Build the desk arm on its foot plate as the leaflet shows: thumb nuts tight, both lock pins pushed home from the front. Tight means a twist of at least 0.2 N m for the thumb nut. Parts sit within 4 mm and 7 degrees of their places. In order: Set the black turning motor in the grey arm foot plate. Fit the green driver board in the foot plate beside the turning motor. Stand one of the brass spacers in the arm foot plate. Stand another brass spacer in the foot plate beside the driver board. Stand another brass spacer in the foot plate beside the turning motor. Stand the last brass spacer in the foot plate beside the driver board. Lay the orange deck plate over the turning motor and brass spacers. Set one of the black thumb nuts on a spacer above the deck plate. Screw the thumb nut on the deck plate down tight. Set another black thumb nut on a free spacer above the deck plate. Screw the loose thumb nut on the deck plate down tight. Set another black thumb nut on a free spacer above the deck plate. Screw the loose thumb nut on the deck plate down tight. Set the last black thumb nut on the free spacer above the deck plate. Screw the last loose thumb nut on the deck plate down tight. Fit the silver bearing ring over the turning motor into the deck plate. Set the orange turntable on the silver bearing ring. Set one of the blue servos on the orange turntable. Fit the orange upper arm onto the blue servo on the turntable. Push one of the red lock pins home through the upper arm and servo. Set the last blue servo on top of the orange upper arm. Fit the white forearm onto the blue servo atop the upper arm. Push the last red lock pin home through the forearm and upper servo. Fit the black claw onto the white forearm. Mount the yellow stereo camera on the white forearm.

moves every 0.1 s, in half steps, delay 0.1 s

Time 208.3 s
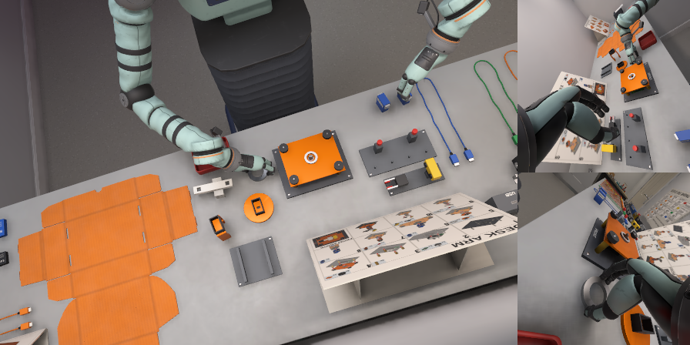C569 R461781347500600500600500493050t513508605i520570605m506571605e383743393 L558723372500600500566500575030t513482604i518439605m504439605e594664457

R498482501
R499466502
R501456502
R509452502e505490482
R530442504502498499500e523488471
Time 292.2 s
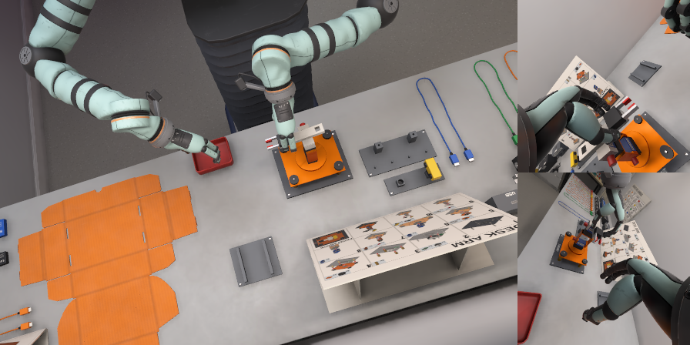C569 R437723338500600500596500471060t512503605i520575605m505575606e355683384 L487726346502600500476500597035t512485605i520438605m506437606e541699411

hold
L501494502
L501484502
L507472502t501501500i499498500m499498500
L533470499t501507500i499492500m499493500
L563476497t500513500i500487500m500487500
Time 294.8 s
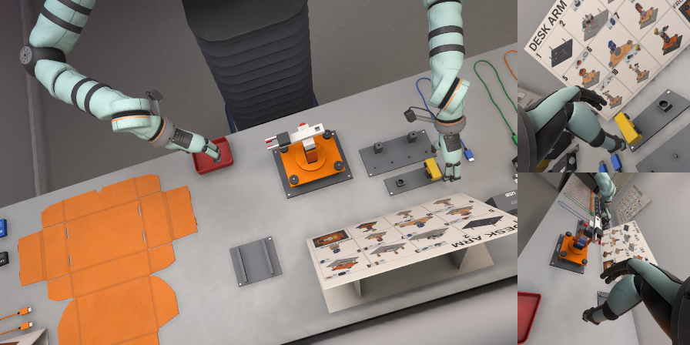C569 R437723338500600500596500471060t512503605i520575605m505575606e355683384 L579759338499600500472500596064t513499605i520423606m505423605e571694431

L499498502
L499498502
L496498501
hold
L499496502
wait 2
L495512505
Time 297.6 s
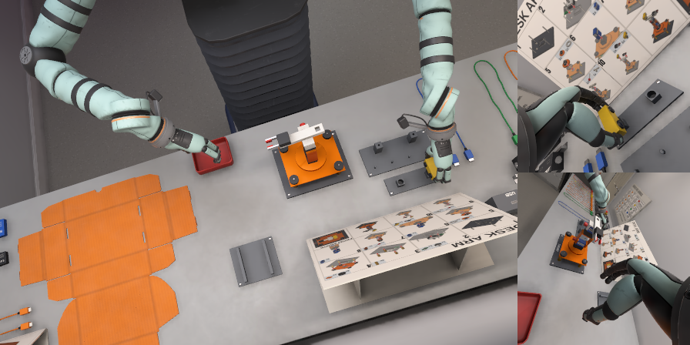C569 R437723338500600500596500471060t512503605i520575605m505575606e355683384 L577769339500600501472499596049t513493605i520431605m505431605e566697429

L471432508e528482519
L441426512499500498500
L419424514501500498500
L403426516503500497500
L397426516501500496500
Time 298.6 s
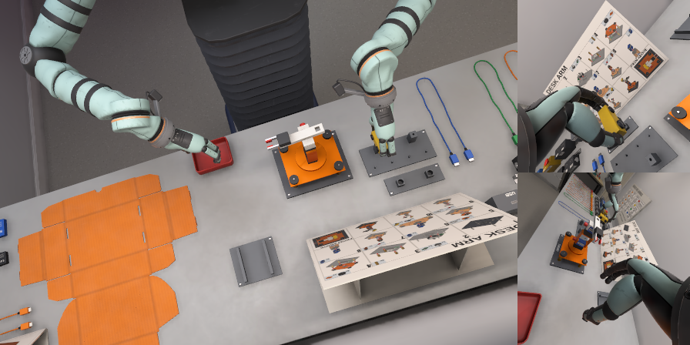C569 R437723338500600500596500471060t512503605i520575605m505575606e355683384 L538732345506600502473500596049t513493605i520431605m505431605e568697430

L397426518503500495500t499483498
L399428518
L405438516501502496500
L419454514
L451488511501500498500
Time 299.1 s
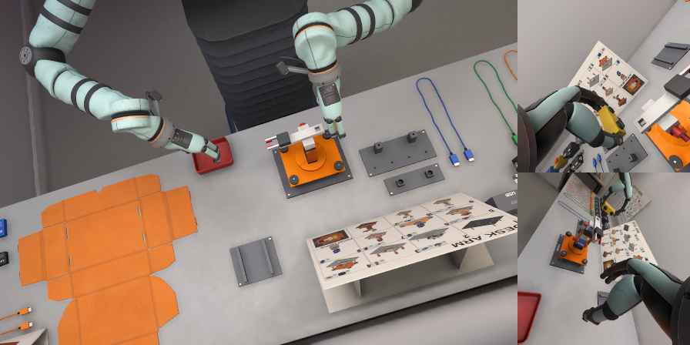C569 R437723338500600500596500471060t512503605i520575605m505575606e355683384 L510714350510599503473500596049t512493604i520431605m505431605e553698416

L484518509
L500518506
L503504503
hold
hold
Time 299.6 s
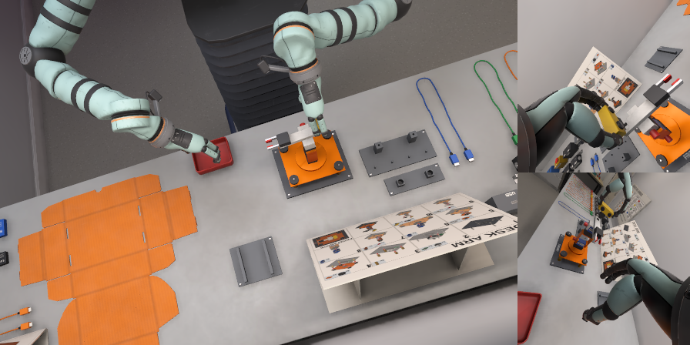C569 R437723338500600500596500471060t512503605i520575605m505575606e355683384 L504715351511599503473500596049t512493604i520431605m505431605e548699414

L496498501501500502500
L494498502501498502500
L497498503501498502500t502483498m500509498
hold
hold
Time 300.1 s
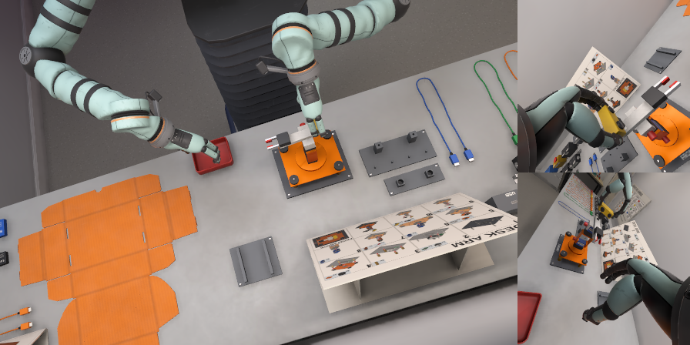C569 R437723338500600500596500471060t512503605i520575605m505575606e355683384 L503715351510599504472499596049t512493604i520431605m505431605e547699414

hold
hold
hold
L503496503
hold
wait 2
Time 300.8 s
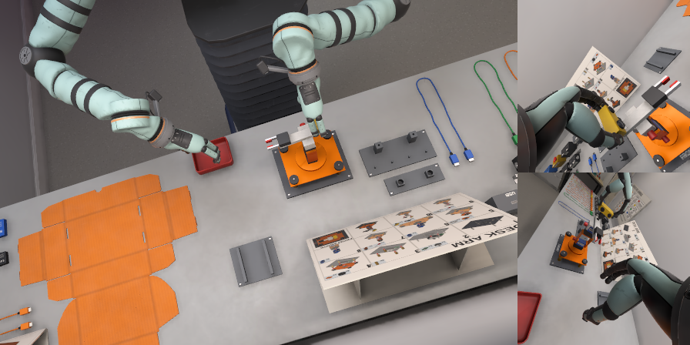C569 R437723338500600500596500471060t512503605i520575605m505575606e355683384 L503715351510599504472499596049t513493604i520431605m505431605e547699414

L503498503
L503502503501502498500
L503504503
L501502504
L501504504
L503504503
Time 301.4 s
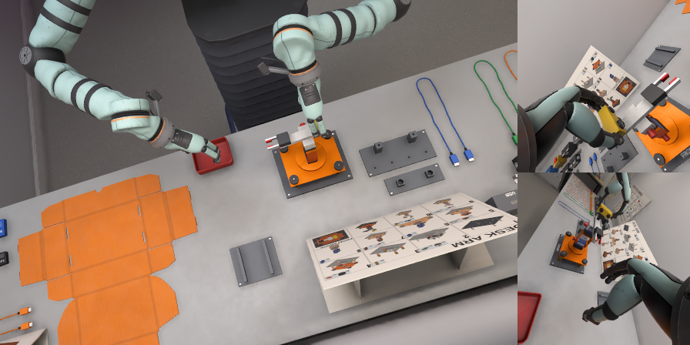C569 R437723338500600500596500471060t512503605i520575605m505575606e355683384 L504716351511599505473498596049t513493604i520431605m505431605e548700414

L503504503
L501506504
L501506504
L503506503
L502504501
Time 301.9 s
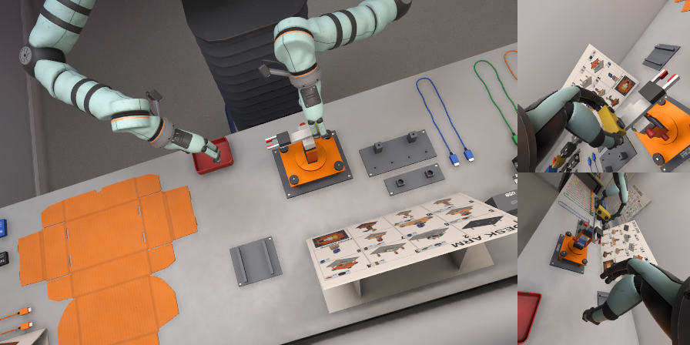C569 R437723338500600500596500471060t512503605i520575605m505575606e355683384 L504719351511599505473498596049t513493604i520431605m505431605e548700415

Lt500483498
hold
hold
Lt500491500i500504500m500504500
Lt501500500i500500501m500501500
Lt500501500i500499500m500499500
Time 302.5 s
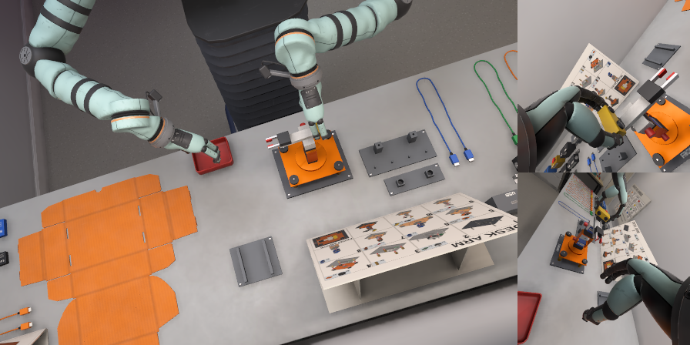C569 R437723338500600500596500471060t512503605i520575605m505575606e355683384 L504719351511599505473498596049t513493604i520431605m505431605e549700415

Lt500501500i500498500m500498500
Lt500502500m500498500
Lt500502500i500497500m500497500
Lt500504500i500495500m500495500
Lt500502500
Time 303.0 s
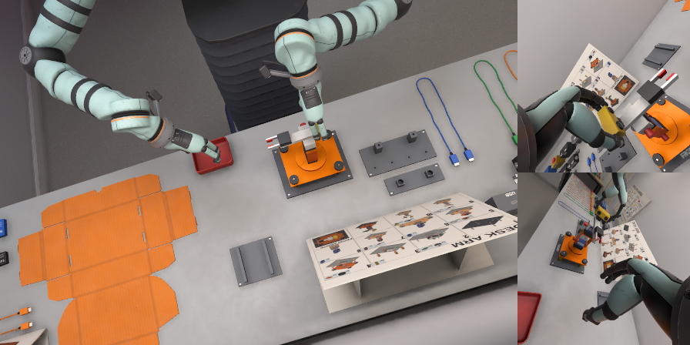C569 R437723338500600500596500471060t512503605i520575605m505575606e355683384 L504719351511599505473498596055t513496604i520428606m505428605e549700415

hold
hold
hold
hold
L501488504
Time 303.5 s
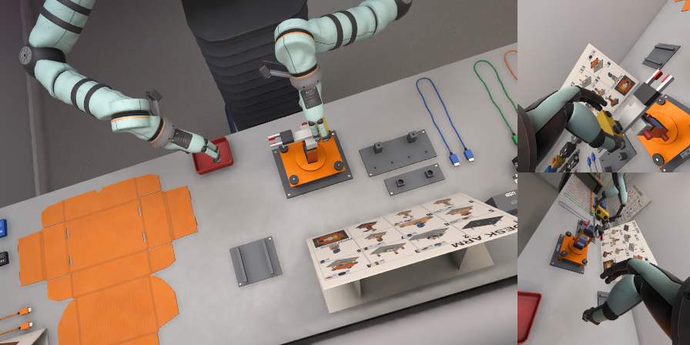C569 R437723338500600500596500471060t512503605i520575605m505575606e355683384 L504719351511599505473498596061t513498604i520424606m505424605e549700415

L501472504
L520464511501512502500e527484501
L554466524501528504500
L589476536502544506500
L612490546502556508500
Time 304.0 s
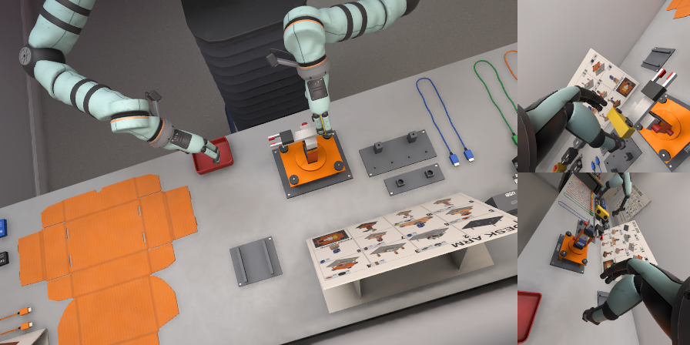C569 R437723338500600500596500471060t512503605i520575605m505575606e355683384 L509713353510599504483498599061t513498604i520424606m505424605e556697418

L624498551500562508500
L624500551500564508500e583474627
L622500549502564508500e558472613
L619500546500562508500e542470592
L602500538500552506500e527474561
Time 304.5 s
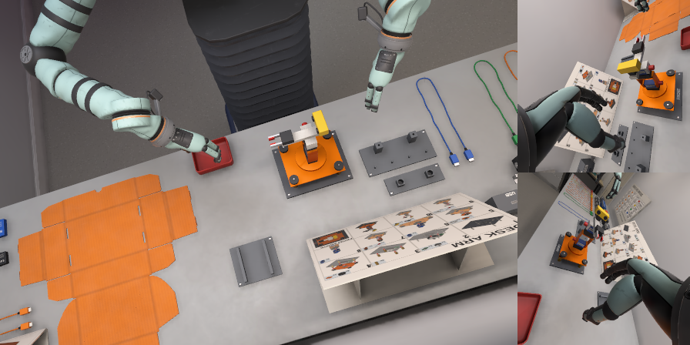C569 R438723338500600500596500471060t512503605i520575605m505575606e355683384 L541713366504600501540497592061t513498604i520424606m505424605e581690448

L574500527501538504500e515482531
L544498517501524504500
L519498509
hold
hold
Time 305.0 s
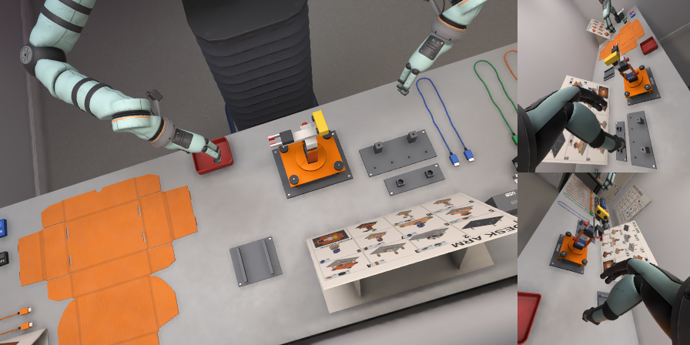C569 R438723338500600500596500471060t512503605i520575605m505575606e355683384 L558713372499600500567500574061t513498604i520424606m505424605e585686458

hold
hold
hold
L496498501
hold
L498496501
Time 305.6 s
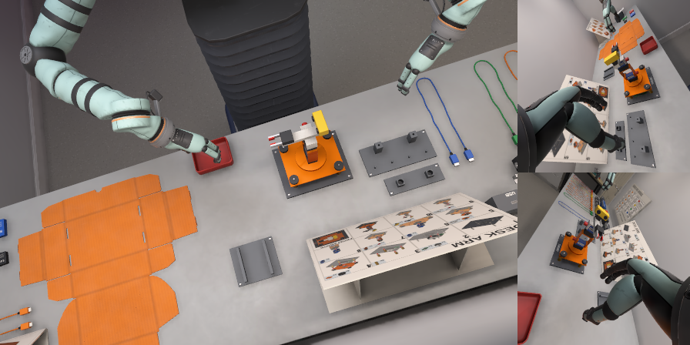C569 R438723338500600500596500471060t512503605i520575605m505575606e355683384 L558713372500600501566500575061t513498604i520424606m505424605e585686458

hold
hold
hold
hold
hold
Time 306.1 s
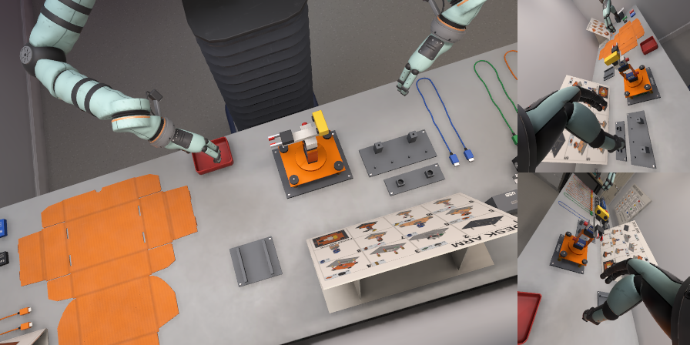C569 R438723338500600500596500471060t512503605i520575605m505575606e355683384 L558713372500600501566500575061t513498604i520424606m505424605e585686457

hold
hold
hold
hold
hold
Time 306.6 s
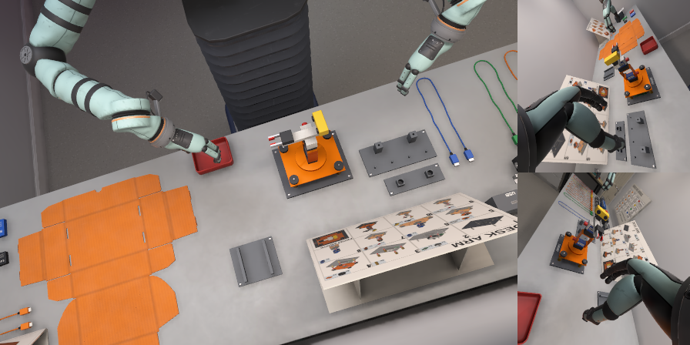C569 R438723338500600500596500471060t512503605i520575605m505575606e355683384 L558713372500600501566500575061t513498604i520424606m505424605e585686457

done
